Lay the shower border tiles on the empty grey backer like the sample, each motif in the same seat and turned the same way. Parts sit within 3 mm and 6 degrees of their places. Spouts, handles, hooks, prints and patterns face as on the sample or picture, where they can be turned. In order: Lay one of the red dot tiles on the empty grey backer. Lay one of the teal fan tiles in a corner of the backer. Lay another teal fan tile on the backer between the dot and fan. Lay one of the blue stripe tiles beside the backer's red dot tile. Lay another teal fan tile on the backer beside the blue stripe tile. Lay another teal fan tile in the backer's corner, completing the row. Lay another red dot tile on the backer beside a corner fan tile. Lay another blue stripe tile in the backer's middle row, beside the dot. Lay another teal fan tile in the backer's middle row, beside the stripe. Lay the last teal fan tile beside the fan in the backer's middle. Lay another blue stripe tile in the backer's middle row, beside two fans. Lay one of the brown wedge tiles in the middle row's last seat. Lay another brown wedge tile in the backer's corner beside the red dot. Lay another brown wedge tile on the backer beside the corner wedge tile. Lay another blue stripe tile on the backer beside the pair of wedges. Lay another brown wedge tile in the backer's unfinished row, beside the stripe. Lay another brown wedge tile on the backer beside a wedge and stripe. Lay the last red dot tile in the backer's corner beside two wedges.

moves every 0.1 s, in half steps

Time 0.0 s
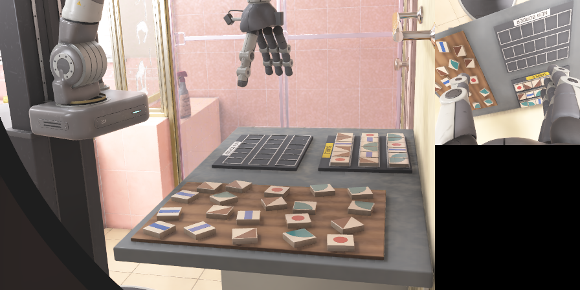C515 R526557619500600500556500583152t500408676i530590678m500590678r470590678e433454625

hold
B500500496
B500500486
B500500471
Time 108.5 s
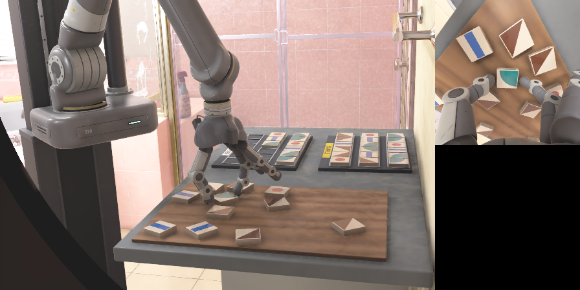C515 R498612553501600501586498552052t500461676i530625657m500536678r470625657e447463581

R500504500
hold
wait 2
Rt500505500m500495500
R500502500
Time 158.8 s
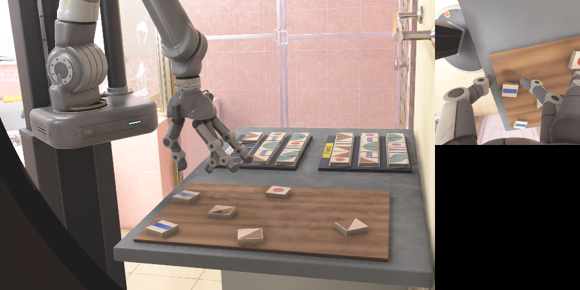C515 R481603572502600499586498450053t500461676i530625657m500537678r470621660e431452602

R471516418498506501500r500503497
R481520447498504501500
R490522476498504501500e524510486
R496516493r500503497e518506496
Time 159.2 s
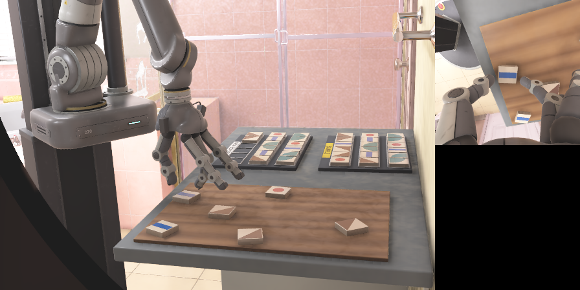C515 R477607560502600499584498446053t500461676i530625657m500537678r470620661e436455596

Re507502501
R500500500r500503497
Rr500503497
Rr500503497
Rr500507494
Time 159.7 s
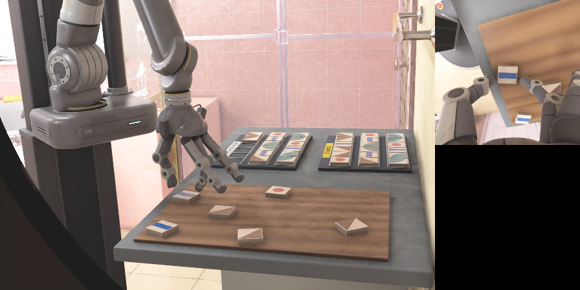C515 R477608559502600498584498446053t500461676i530625657m500537678r470617663e437455596

R500504500
R500512500r500507494
R500518500
R500520500
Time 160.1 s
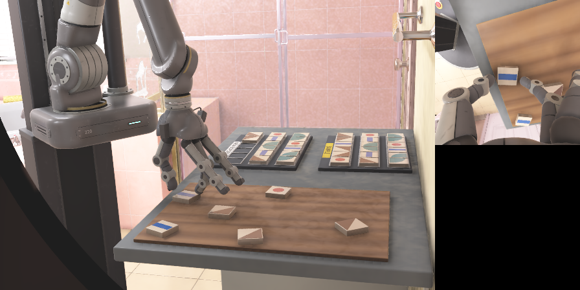C515 R477610559502600498584498446053t500461676i530625657m500537678r470624657e439456594

R500516500
R500512500
R500508500
R500506500
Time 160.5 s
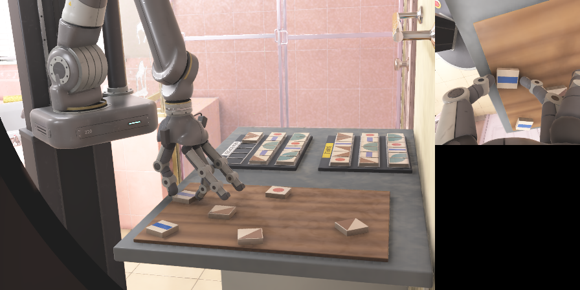C515 R477613559502600498584498446053t500461676i530625657m500537678r470625657e441457593

R500504500
hold
hold
Rt500505500m500496500
Rm500495500
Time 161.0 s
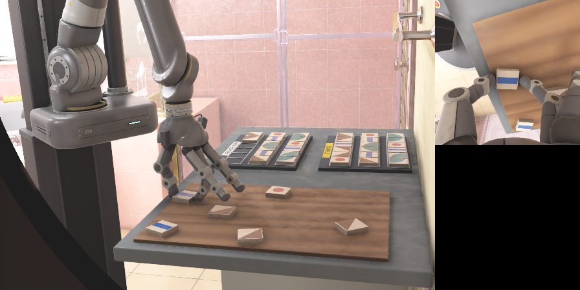C515 R477613559502600498584498446050t500463676i530625657m500536678r470625657e442457592

Rt500505500
Rt500506500m500495500
Rt500501500m500499500
Rt500503499i500497502m500495499r500499501
R500496500t500503499i500493506m500494499r500495504
R500484500t500505499i500493506m500493499r500493506
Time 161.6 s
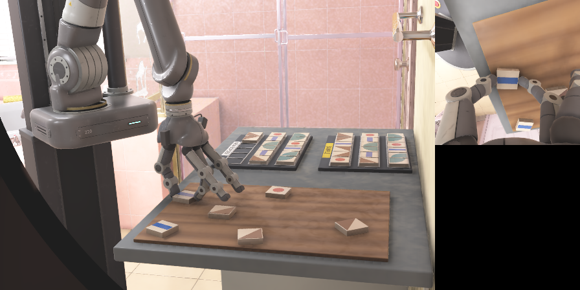C515 R477613559502600498584498446043t500466676i530622659m500533678r470623658e441457593

R500470504500498500500i500492506r500493506
R509458527i500492506r500492506
R519454553500498500500i500492506m500493498r500494504
R529464577500494500500i500492505r500497502
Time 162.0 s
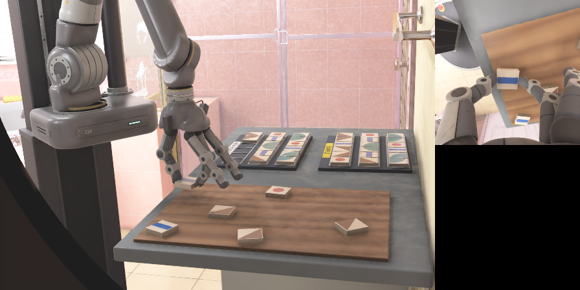C515 R479605565502600498585497447043t500466676i530613666m500532678r470613666e434453600

R534480592501492502500i500493504r500496503
R539492599503492501500r500494504
R539496601502492499500i500498501r500495503
R536498600502492499500
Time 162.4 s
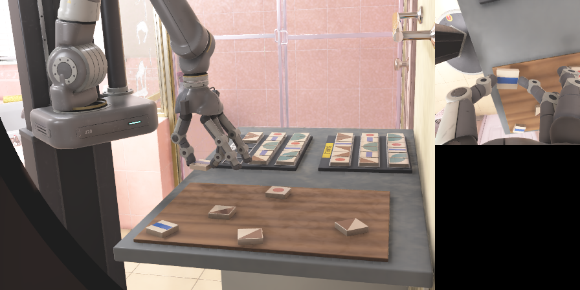C515 R487602587502600498588498452043t500466676i530606670m500532678r470608670e432452607

R538500600502492499500r500498501
R539500599502494499500
R539500601502494499500
R537500602502492499500
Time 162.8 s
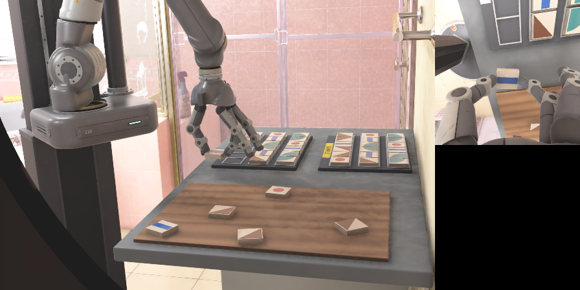C515 R494602606502600498590498457043t500466676i530606670m500532678r470607670e436453612

R536500600502492499500
R538500600502492499500
R538500600502492499500
R538500600500492500500
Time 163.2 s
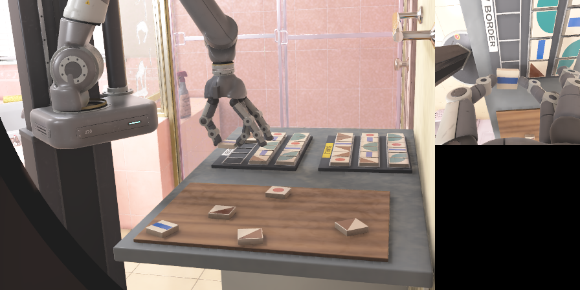C515 R503602631502600499593498463043t500466676i530606670m500532678r470606670e442455618

R538500600500492500500
R536502600502492499500
R535506599502492499500
R533514591502492499500
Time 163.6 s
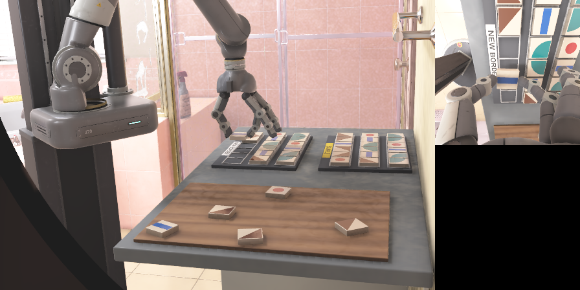C515 R510602651502600499595498468043t500466676i530606670m500532678r470606670e451460626

R529520577502492499500e538526541
R519524548502494499500
R509524522
R503516505
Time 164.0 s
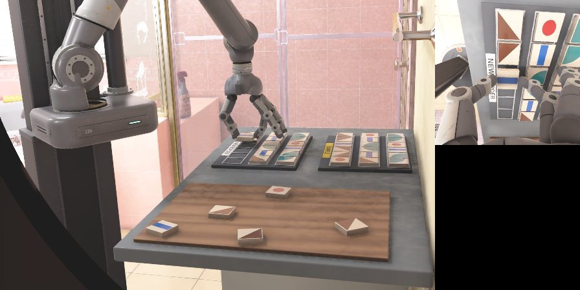C515 R515607665502600499596498472043t500466676i530606670m500532678r470606670e458465632

hold
hold
hold
hold
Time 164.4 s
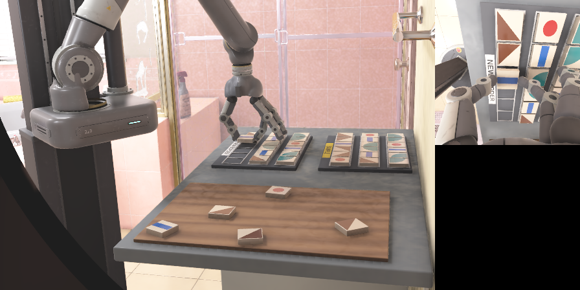C515 R516609665502600499596498472043t500466676i530606670m500532678r470606670e459465633

hold
R500502500
R500506500
R499512498
R497514499
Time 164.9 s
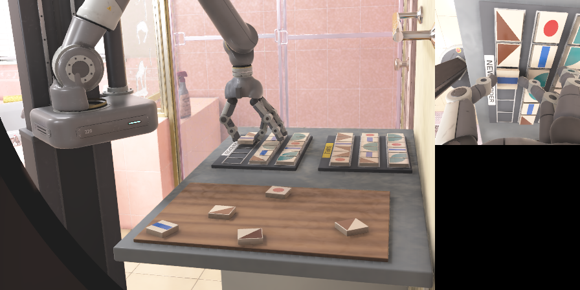C515 R516610665502600499596498472043t500466676i530606670m500532678r470606670e459465633

R498512501
R500510500
R500506500
R500504500
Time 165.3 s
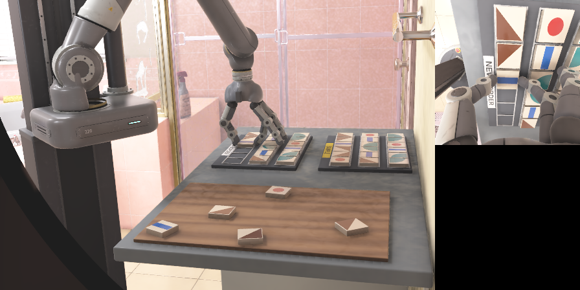C515 R515612665502600499596498472043t500466676i530606670m500532678r470606670e461466634

hold
hold
Rt500503499m500495499r500499500
Rt500501500m500498500
Rt500499500m500501500r500501500
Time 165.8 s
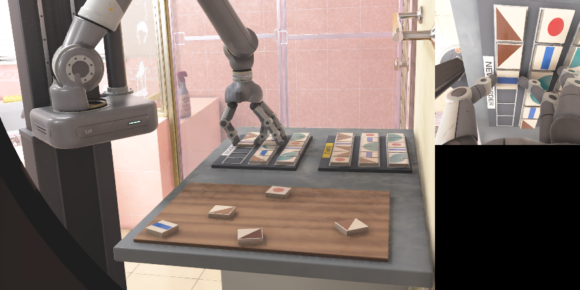C515 R515613665502600499596498472043t500466676i530606670m500532678r470605671e461467634

Rt500498500m500502500r500501500
Rt500496500m500503500
Rt500496500m500503500
Rt500496500
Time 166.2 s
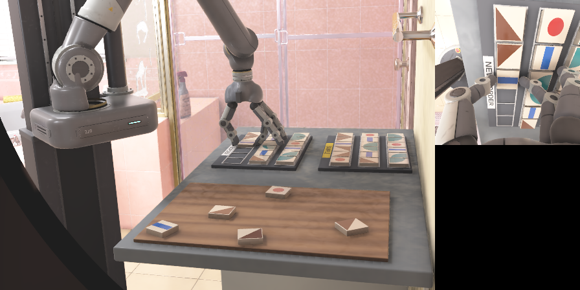C515 R516613665502600499596498472049t500463676i530606670m500535678r470607671e461467634

Rt500497500
hold
Rt500498500
Rt500499500
Rt500501500
Rt500501500
R499496498
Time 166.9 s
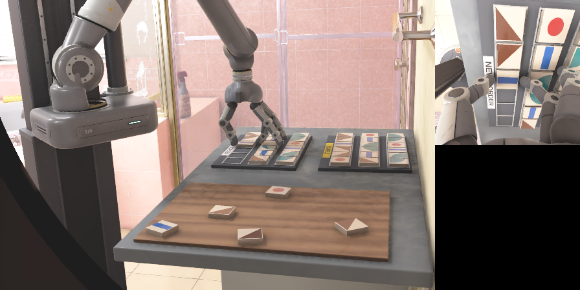C515 R515613665502600499596498472052t500461676i530606670m500537678r470607671e461467634

R499484498
R499470494t500499500i500508495r500507495
R498458470500504500500t500499500i500512492r500512491
R498458436500510500500t500500499i500513491r500514490
